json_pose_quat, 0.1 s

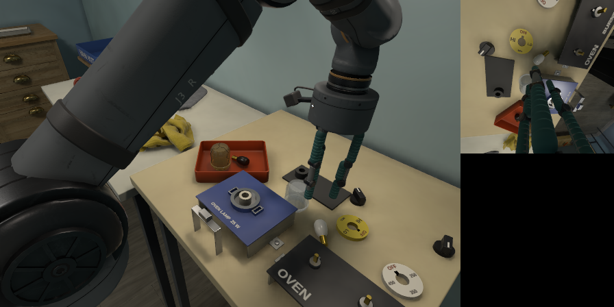R 626 31 99, -12 -1 -99, -55 -83 7, 43. Camera 235 -182 474, 51 64 -58, 77 -63 -2
{"arm": {"position": [0.626, 0.031, 0.099], "rotation": [0.022, 0.956, -0.288, -0.055], "gripper": 0.043}}

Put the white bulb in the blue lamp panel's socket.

{"arm": {"position": [0.625, 0.016, 0.065], "rotation": [0.076, 0.935, -0.345, -0.037]}}
